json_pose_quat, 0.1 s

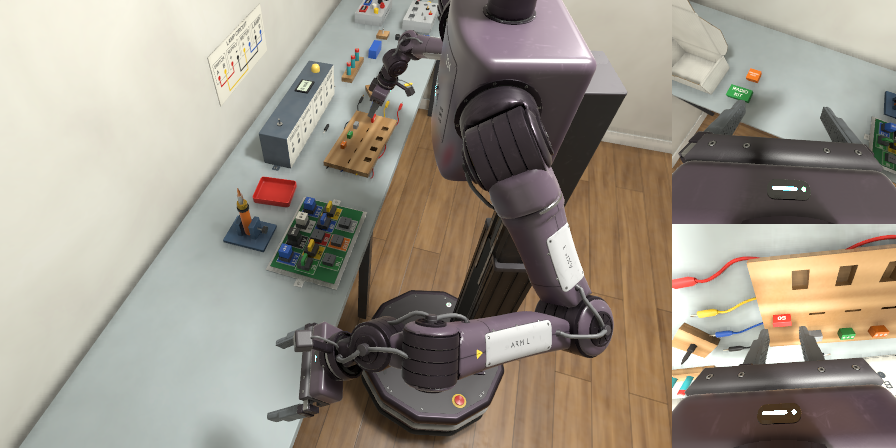R 246 -615 67, 29 -10 -95, 33 94 0, 43. L 397 454 323, 75 2 -66, 4 -100 0, 110. Base. Camera 269 721 1051, 6 -63 -77, -100 -6 -3
{"right": {"position": [0.246, -0.615, 0.067], "rotation": [0.153, 0.166, 0.974, -0.025], "gripper": 0.043}, "left": {"position": [0.397, 0.454, 0.323], "rotation": [0.005, -0.912, -0.017, -0.410], "gripper": 0.110}, "base": [0.000, 0.000, 0.000]}

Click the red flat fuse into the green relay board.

{"right": {"position": [0.245, -0.616, 0.065], "rotation": [0.152, 0.168, 0.974, -0.025]}, "left": {"rotation": [0.004, -0.912, -0.018, -0.411]}}
